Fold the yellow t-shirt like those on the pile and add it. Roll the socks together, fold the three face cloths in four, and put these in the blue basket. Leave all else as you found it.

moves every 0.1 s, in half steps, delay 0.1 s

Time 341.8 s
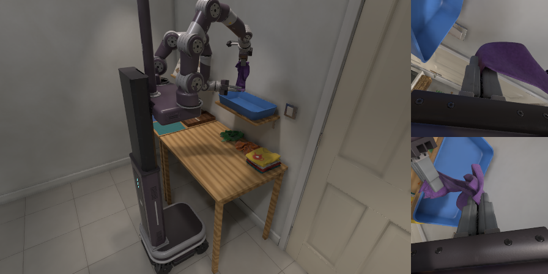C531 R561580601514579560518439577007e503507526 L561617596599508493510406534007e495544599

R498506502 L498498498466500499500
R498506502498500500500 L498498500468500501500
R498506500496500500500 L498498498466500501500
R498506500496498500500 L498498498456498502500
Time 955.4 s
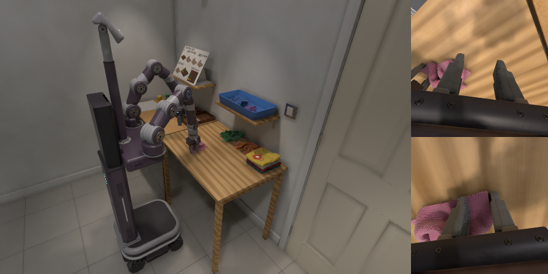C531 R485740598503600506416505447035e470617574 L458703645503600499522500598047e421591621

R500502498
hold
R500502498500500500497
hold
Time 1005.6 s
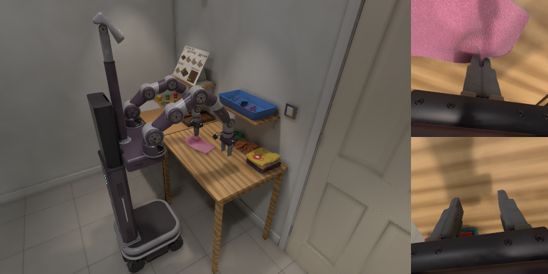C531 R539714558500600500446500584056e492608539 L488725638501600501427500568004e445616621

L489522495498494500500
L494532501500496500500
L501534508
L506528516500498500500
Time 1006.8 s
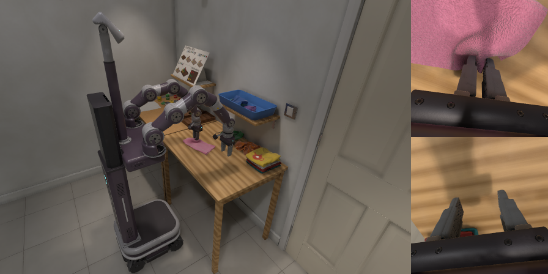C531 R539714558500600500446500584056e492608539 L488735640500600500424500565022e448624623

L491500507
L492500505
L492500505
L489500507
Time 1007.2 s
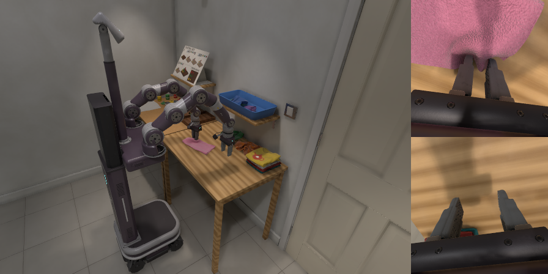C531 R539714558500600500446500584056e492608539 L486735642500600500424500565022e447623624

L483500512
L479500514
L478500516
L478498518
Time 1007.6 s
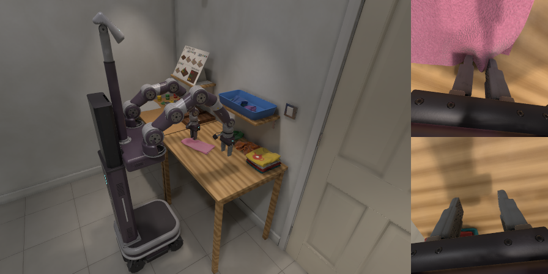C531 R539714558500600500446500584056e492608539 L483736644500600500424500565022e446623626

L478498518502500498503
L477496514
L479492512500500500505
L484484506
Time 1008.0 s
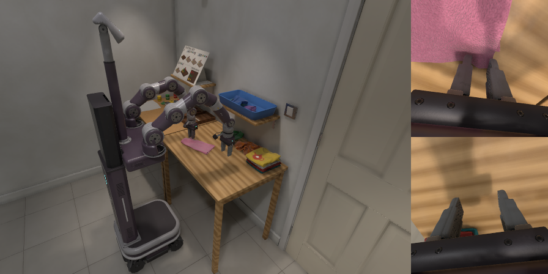C531 R539714558500600500446500584056e492608539 L479735648501600500424500565030e443621628

L488474499500500502509
L491466487
L491464473500500500509
L490466463
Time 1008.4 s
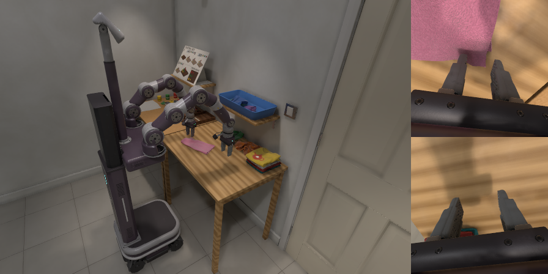C531 R539714558500600500446500584056e492608539 L476730646500600500424500565048e441616628

L490470459500500500508
L490478461
L491488469
L494494482
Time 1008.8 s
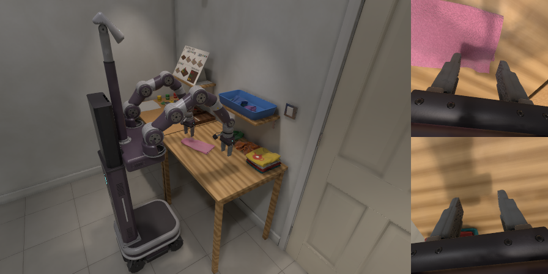C531 R539714558500600500446500584056e493608539 L474724638501600501424500565056e439610622

hold
hold
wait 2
L498500500500500500495
L500504502
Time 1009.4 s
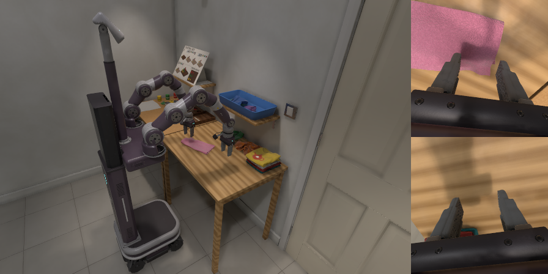C531 R539714558500600500446500584056e493608539 L474724637500600500424500565056e438609621

L500508502500498500486
L500508502
L500508502500498500500
L500508502500496500500
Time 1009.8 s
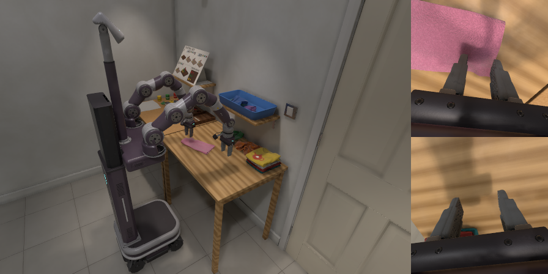C531 R539714558500600500446500584056e493608539 L474726637500600500423500564037e439610621

L498510502500498500493
L498510502500498500500
L498510500
L498510500
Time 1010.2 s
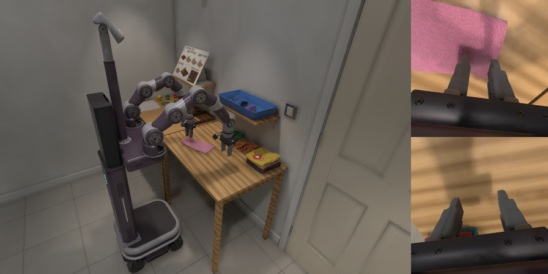C531 R539714558500600500446500584056e492608539 L475728638500600500422500563030e440612622

L498508498
L496508498
L496510498500500500497
L498510498
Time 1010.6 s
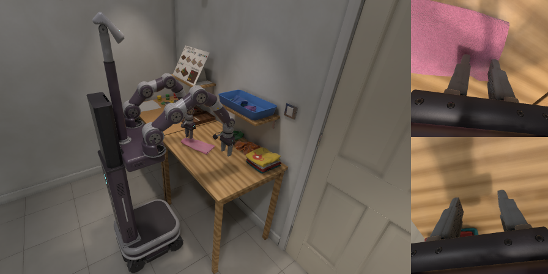C531 R539714558500600500446500584056e492608539 L475730638500600500422500562030e441614622

L498510498
L496510498
L496510498
L496508498
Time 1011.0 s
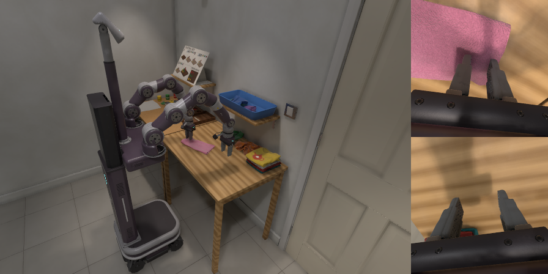C531 R539714558500600500446500584056e492608539 L474733637500600500422500562027e442616623

L496508496
L498508496
L498506498
hold
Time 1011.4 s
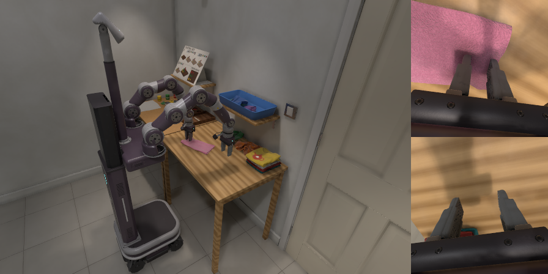C531 R539714558500600500446500584056e492608539 L474735637499600500422499562027e443617623

L498500500
hold
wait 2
L498490500500506498500
L498482500500514498500
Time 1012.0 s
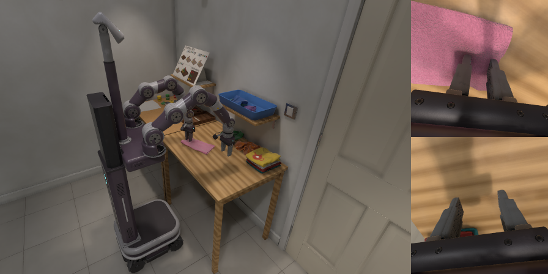C531 R539714558500600500446500584056e492608539 L474736637500600500422500562027e443618623

L500472502500524500500
L502466502500534500500
L502472502500538498500
L500484502500538498500
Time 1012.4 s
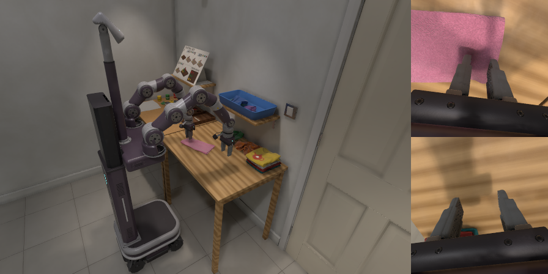C531 R539714558500600500446500584056e492608539 L474730637500600500434500575027e441614622

L500490502500536498500
L500492500500538498500
L500492500500538496500
L500492500500538496503
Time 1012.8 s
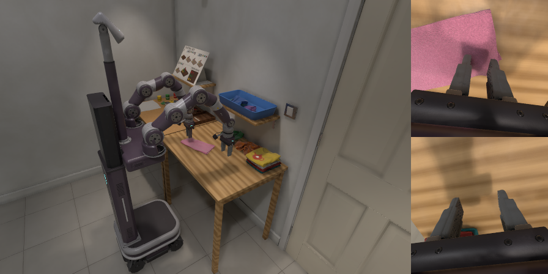C531 R539714558500600500446500584056e493608539 L475728637502600500459501591027e440612622

L500492500500538496500
L500494500500538496500
L502494500500536496500
L502494500500536496500
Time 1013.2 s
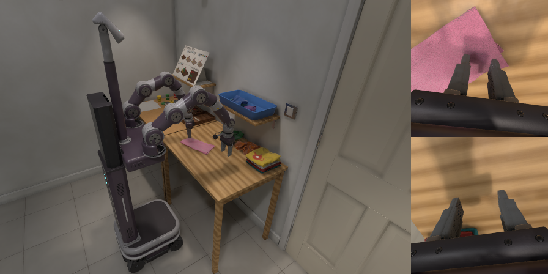C531 R539714558500600500446500584056e493608539 L475726638505600498487502599030e439611622

L500494500500538496500
L500496500502538496500
L500496500502538498500
L500496498500538498500
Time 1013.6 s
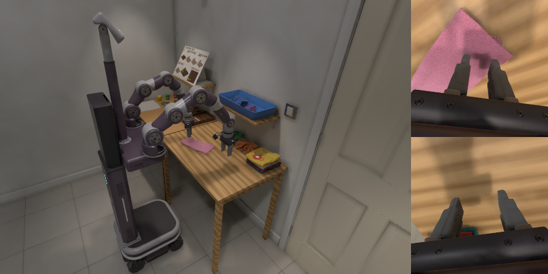C531 R539714558500600500446500584056e493608539 L476726638507600497515502599030e438610623

L500496498500538496500
L500498498500536496500
L500498498500538496500
L500498498500536496500
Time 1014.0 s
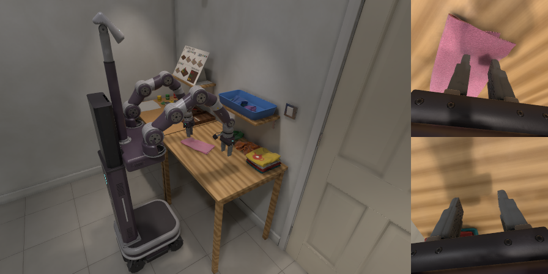C531 R539714558500600500446500584056e493608539 L476725637508600495543501590030e437610623

L500498498500528498500
L500498498500518498500
hold
L498498500
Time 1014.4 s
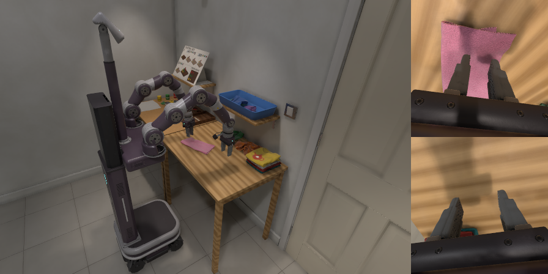C531 R539714558500600500446500584056e493608539 L477725637508599493562500579030e437610623

L498498500500500500500
hold
hold
L492500505502500502500
L487500513502500504492
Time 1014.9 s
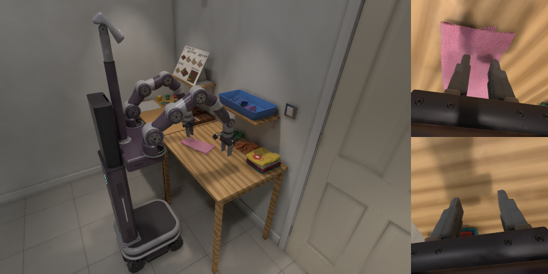C531 R539714558500600500446500584056e493608539 L477725637508599493562500578030e437610623

L482504522505500506500
L477508528507500507492
L475510531507500507500
L479512528507500509495
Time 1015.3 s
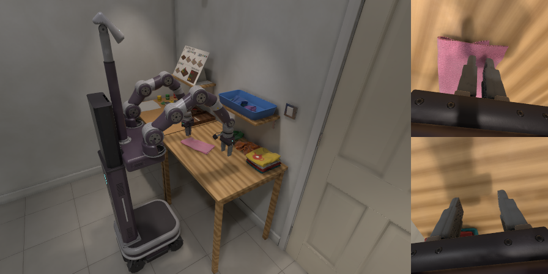C531 R539714558500600500446500584056e493608539 L472727642504600497562500578014e437611625

L482516522509500509500
L484520518509500507500
L487522513507500505500
L489524507505500506500
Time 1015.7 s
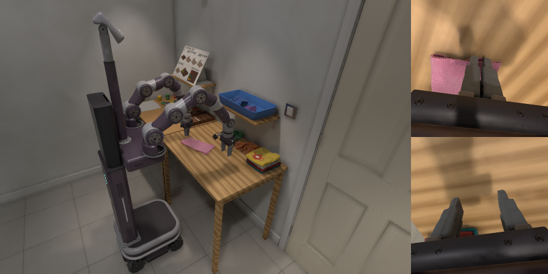C531 R539714558500600500446500584056e492608539 L469731647498600502562500578007e438614627

L492526503
L498526498500500500503
L502518496500500500503
L503510494502500500495
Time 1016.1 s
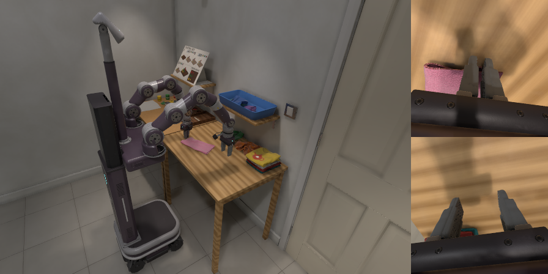C531 R539714558500600500446500584056e492608539 L468737648496600503562500578010e440619628

L503502494
hold
hold
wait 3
L498500500
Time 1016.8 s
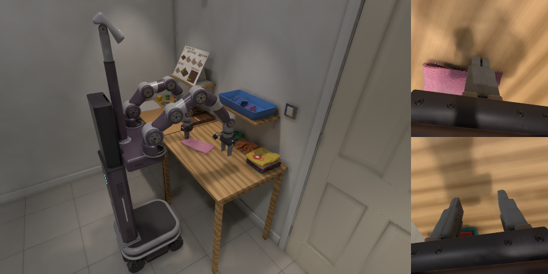C531 R539714558500600500446500584056e493608539 L469738647496600504562500578001e441620628

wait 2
L498500500
L498502500
hold
L500500502
L503500506
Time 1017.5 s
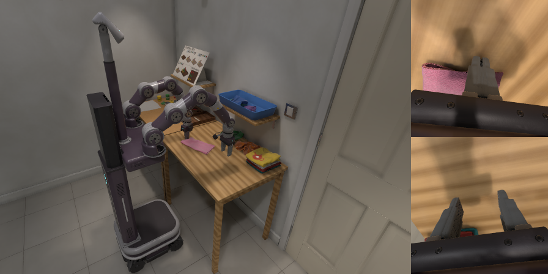C531 R539714558500600500446500584056e493608539 L469738647496600504562500578001e441620628

L503500508
L503500510
L503500510
L503502510
